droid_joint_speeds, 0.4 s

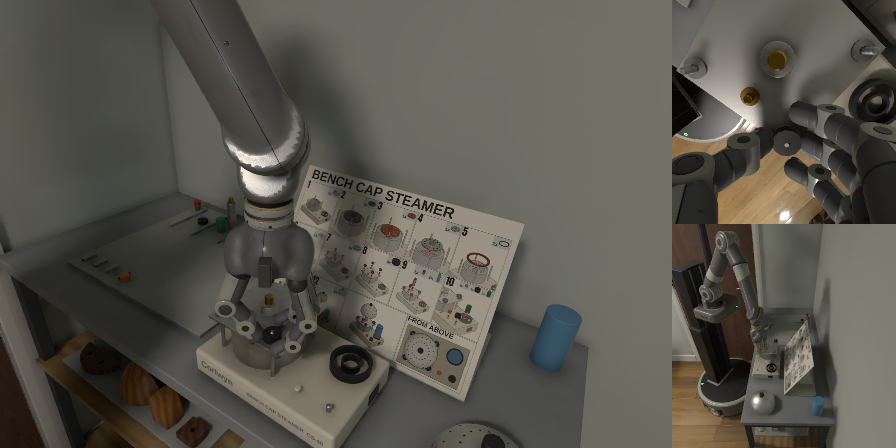R joints -3 27 -18 127 10 33 -8, 470 -100 940, 0 0 -100, 87 -50 0, 22, tips 0 -21 175, 30 13 174, 0 24 178, -30 12 174. Torso joints 833. Base. Camera 282 -511 1342, 51 73 -45, 84 -54 7

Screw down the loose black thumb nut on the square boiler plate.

[-0.43, 0.11, -0.49, -0.02, 0.43, 0.14, 1.52, 0.95, 0.000, -0.022, 0.009, 0.000, 0.009, 0.005, 0.000, 0.013, 0.006, 0.000, 0.011, 0.005, 0.000, 0.000, 0.000, 0.000]
